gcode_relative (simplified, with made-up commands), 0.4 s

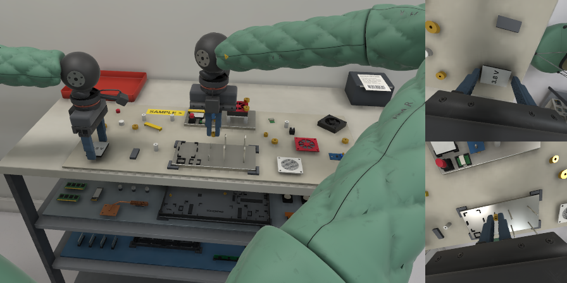R 724 -105 71, 0 0 -100, 15 -99 0, 10. L 639 187 31, 0 0 -100, -99 -14 0, 70. Camera -11 -280 569, 79 19 -58, 24 -97 1

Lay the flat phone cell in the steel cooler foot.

T1 G91 G1 X-6.0 Y2.5 Z-11.2 A0.0 B0.0 C0.0 S0.0
T2 G91 G1 X0.7 Y-0.2 Z-0.5
